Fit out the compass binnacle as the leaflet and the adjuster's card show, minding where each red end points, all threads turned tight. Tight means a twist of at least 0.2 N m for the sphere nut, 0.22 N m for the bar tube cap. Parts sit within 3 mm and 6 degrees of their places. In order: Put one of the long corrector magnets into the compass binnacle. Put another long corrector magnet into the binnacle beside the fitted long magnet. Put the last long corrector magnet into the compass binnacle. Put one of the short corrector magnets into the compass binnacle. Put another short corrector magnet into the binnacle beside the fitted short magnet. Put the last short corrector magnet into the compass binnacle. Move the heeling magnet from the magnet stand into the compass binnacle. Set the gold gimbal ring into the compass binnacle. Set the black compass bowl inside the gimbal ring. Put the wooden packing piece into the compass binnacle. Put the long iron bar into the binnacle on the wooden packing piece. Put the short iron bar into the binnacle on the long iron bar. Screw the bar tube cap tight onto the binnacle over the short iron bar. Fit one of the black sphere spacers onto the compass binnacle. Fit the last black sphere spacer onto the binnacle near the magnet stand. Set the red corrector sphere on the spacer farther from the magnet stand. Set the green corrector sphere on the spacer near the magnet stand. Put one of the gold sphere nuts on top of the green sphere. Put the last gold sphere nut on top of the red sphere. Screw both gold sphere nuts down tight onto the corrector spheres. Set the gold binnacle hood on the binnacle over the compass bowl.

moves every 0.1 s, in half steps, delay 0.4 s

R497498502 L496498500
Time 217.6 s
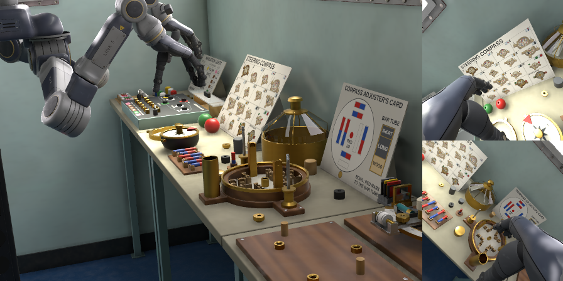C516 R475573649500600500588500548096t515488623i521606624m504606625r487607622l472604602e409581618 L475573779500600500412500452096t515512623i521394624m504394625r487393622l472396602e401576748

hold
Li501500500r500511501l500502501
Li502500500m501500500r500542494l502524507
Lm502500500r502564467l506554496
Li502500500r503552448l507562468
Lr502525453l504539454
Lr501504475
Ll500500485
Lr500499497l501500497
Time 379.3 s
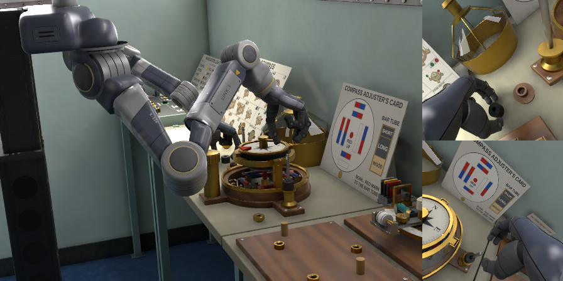C516 R541603611500600500596500529034t515522624i524571625m506572625r490540566l479539559e481600552 L505645721500600500404500472034t515478624i524429625m506428625r490460566l478461560e424569766

Lt500496500i500505500m500505500
Lt500496500m500505500
Lt500501500i500505500m500502500
Lt500497499i500501499
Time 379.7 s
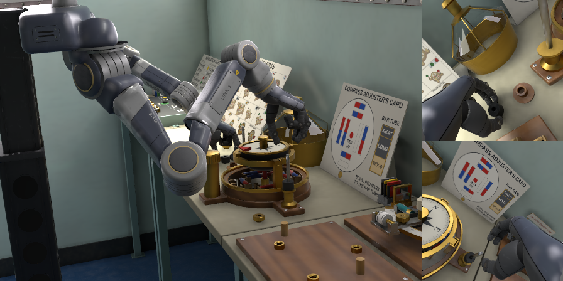C516 R541603611500600500596500529034t515522624i524571625m506572625r490540566l479539559e481600552 L505645721501600500404501472027t515474624i524432625m506432625r490460566l478461560e424569766

Lt501491498i499503499m500504498r500500498l501500498
Lt502484495i499504498m500506497r500500497
L499496498t502483495i499506498m500507497l501500497
L500472493i499507498m500507497r500500497
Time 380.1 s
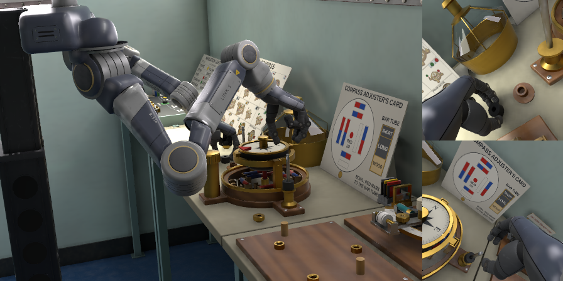C516 R541603611500600500596500529034t515522624i524571625m506572625r490540566l479539559e481600552 L505645721501600500404501472023t515474625i524436626m506435626r490460566l478461560e424569766

L504446484t501486496i499508498m500508497r500500497l501500497
L511426463501500502500
L519414445r500500497l500500498e558458489
L524410435m499508497l500500498e567454484
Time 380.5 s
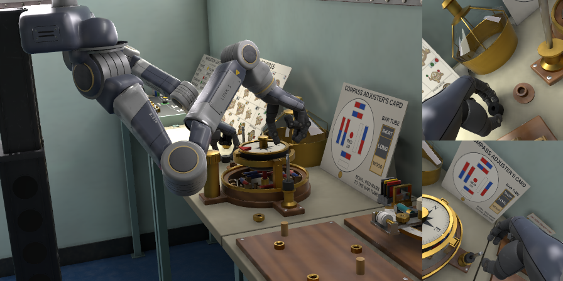C516 R541603611500600500596500529034t515522624i524571625m506572625r490540566l479539559e481600552 L505645721500600500404500472021t516471624i524435625m506435625r490460563l479461557e424569766

L525412432e573454473
L525414429r500499498l500499498e574460468
L524416427e572464460
L523426428e568464458
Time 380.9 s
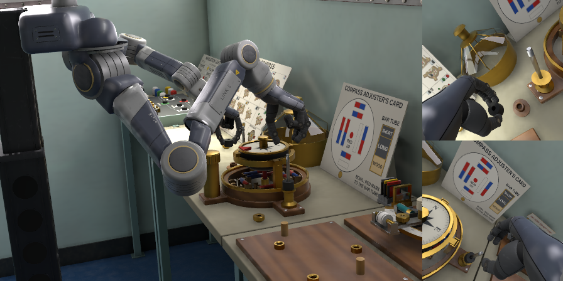C516 R541603611500600500596500529034t515522624i524571625m506572625r490540566l479539559e481600552 L507630713500600500404500472021t516471624i524435625m507435625r490460560l479461555e431562765

L523442433t500486496r500499499l500499499e561468457
L518478452
L510510473
L503514489r499499499l500499499
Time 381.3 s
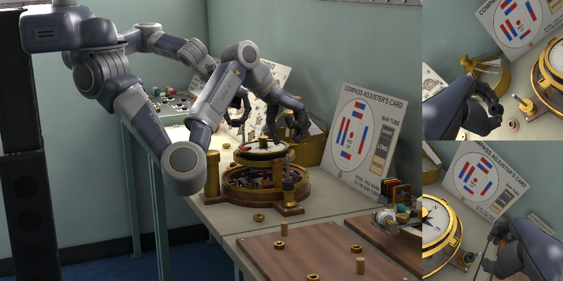C516 R541603611500600500596500529034t515522624i524571625m506572625r490540566l479539559e481600552 L514609696500600500404500472020t516471624i524435625m506435625r490460558l478460552e447553758

hold
hold
Lr500499499
L497502499
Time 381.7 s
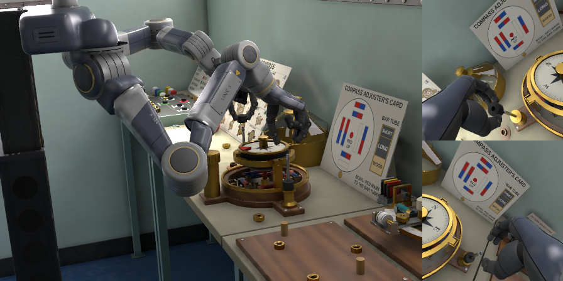C516 R541603611500600500596500529034t515522624i524571625m506572625r490540566l479539559e481600552 L518606686500600500404500472020t515471624i524436625m506435625r490459557l478459552e457549751

L497504499501500497500
L497508499
L498516501
L498526501
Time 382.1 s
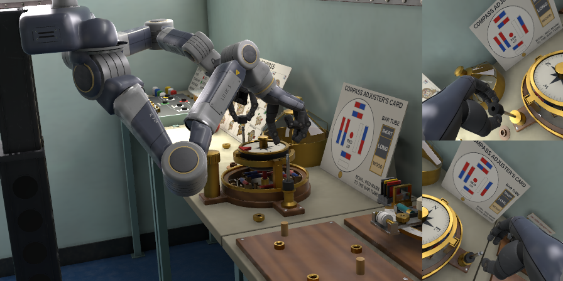C516 R541603611500600500596500529034t515522624i524571625m506572625r490540566l479539559e481600552 L518606686500600500404500472020t515471624i524436625m506435625r490458556l478458551e458550750

L498548501
L497568499e502534499
L497576499e502536499
L497572499e503542494
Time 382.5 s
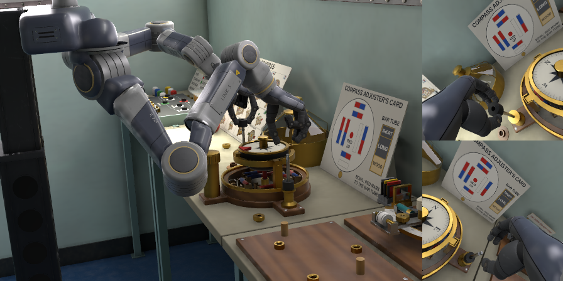C516 R541603611500600500596500529034t515522624i524571625m506572625r490540566l479539559e481600552 L518609686501600500404501472020t515471624i524436625m506435625r490457556l478458551e458551750

L497556499e503532494
L497536499
L497516499
hold
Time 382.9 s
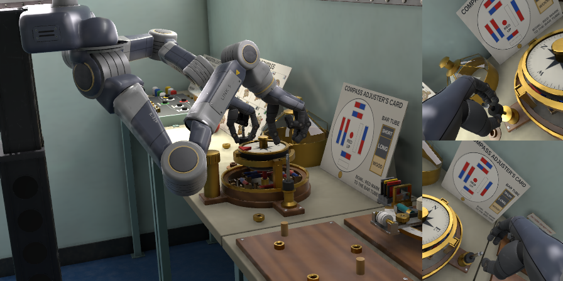C516 R541603611500600500596500529034t515522624i524571625m506572625r490540566l479539559e481600552 L518624686501600500404501472020t515471624i524436625m506435625r490457556l478458551e458558750

hold
hold
R519480482 Lt501493498i500504499m500504498
R542458461 L497498499t500499500i500500501m500501500
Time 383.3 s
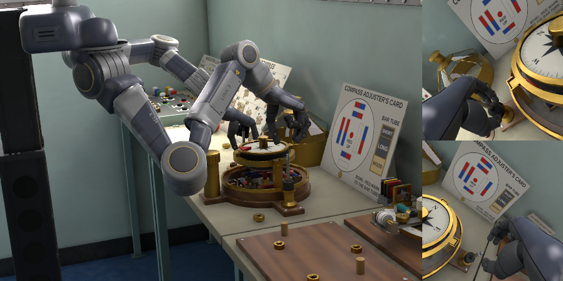C516 R541603611500600500596500529034t515522624i524571625m506572625r490540566l479539559e481600552 L518631686501600501404501472020t514471624i524436625m506435625r490457556l478458551e459563749

R560442444500502500500 Lt500502500i500498500m500499500
R570432433 L497494502t500503500i500497500m500497500
R573428431e532434483 L495474512t500504500i500496500m500496500
R567434437499502498500e529432485 L492454530500498500500t500508500i500492500m500491500r500501502l500501501
R551446449 L485452569500496500500t500515500i500485500m500484500r500502506l501503503
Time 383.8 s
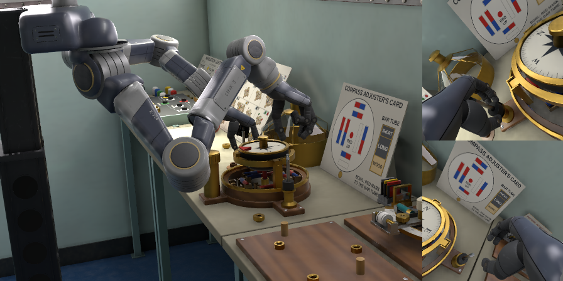C516 R545599607500600500596500529034t515522624i524571625m506572625r490540566l479539559e483596551 L518631686501600500404501472022t514472624i524435625m506435625r490457556l478458551e459563749

R533462466 L480462604500494500500t501518501i500482500m500482500r500501505l500501504e417468561
R515478486 L476474624500494500500r500501503l501502504e401468561
R503492498 L475482626500492500500r500500502l501501506e397476549
L475490626500492500500r500500502l501501504e394482542
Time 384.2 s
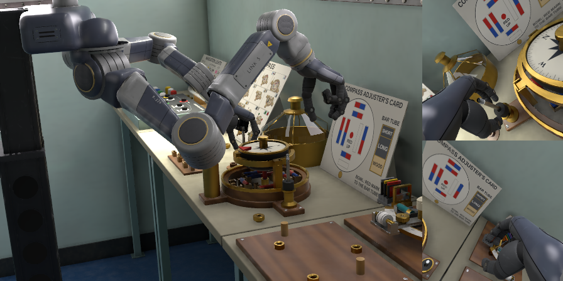C516 R560586594499600500596501528034t515522624i524571625m506572625r490540566l479539559e490582548 L518627688501600501404501472029t514475624i524432626m506431625r490457556l478458551e456560752

L477494625500494500500r500500502l500500503e398484528
L477498625500492500500r500500502e409486519
L477498625500492500500r500500502l500500501e420492510
L477498625500492500500r500500502e427490506
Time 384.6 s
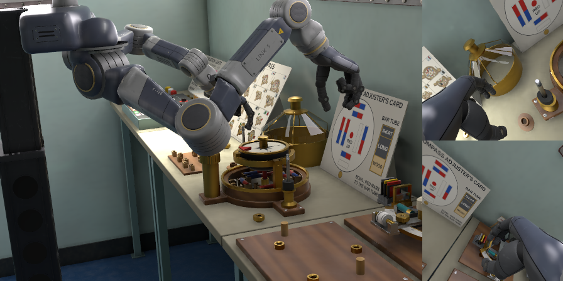C516 R567579588500600500596500528034t515522624i524571625m506572625r490540566l479539559e492577547 L513619715501600501406501467066t515493625i524413626m506412625r490459561l478461556e435554764

L475504626500492500500r500500502e438494502
R497498499 L476502628500492500500e451494499
L477504625500492500500e464500498
L477506623500494500500e474512499
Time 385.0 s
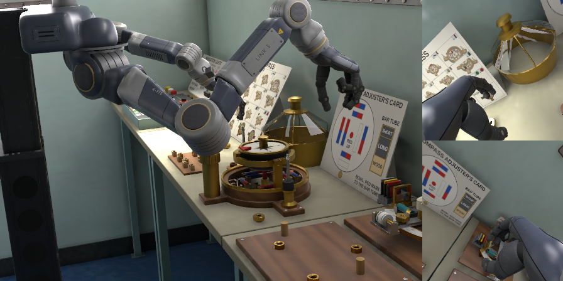C516 R567579588500600499596500528034t515522624i524571625m506572625r490540566l479539559e492577547 L508618743501600500408501462067t515494625i524412626m506412625r490459564l478461559e414550769

L476508624500494500500e481520500
L477512625502492499500e492526502
L477516623502492499500e505530501
L478522615502494499500e512538500
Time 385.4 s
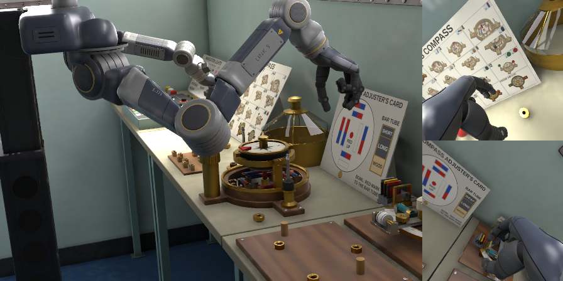C516 R567579588500600499596500528034t515522624i524571625m506572625r490540566l479539559e492578547 L503619771501600500410500456067t515494625i524412626m506412625r490459566l478461559e402549769

L480528604503494501500e521542499
L485536574e525540499
L493538539500498500500e520532498
L496522514
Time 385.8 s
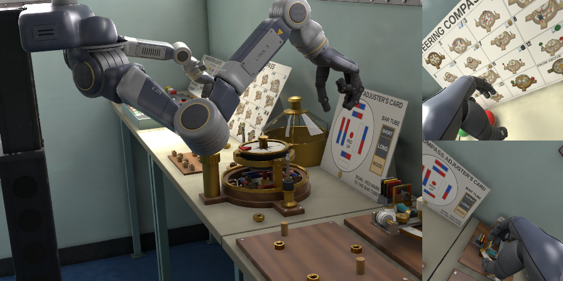C516 R567579588500600499596500528034t515522624i524571625m506572625r490540566l479539559e492578547 L498623799501600499413500451067t515494625i524412626m506412625r490459566l478461559e400555769

L497506502
hold
hold
hold
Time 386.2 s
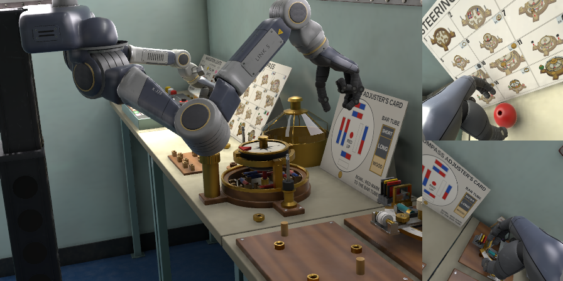C516 R567579588500600499596500528034t515522624i524571625m506572625r490540566l479539559e492577547 L495630816501600499414500448067t515494625i524412626m506412625r490459566l478461559e404563769

hold
hold
L500496496
hold
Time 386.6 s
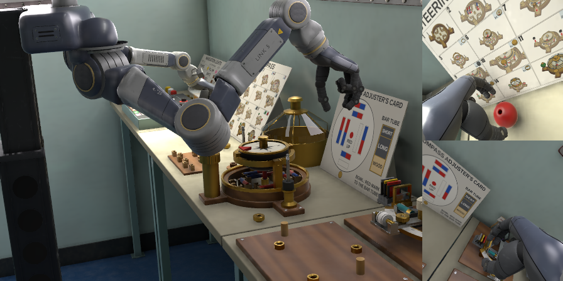C516 R567579588500600499596500528034t515522624i524571625m506572625r490540566l479539559e492577547 L495631817501600500414500448067t515494625i524412626m506412625r490459566l478461559e404564768

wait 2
L495512499
L493524500
L495534499
L498540497
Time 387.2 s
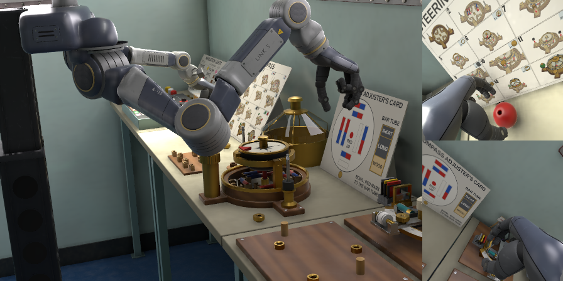C516 R567579588500600499596500528034t515522624i524571625m506572625r490540566l479539559e492577547 L495631816501600500414500448067t515494625i524412626m506412625r490459566l478461559e404564768

L499536498
L499528498
L499514498
hold
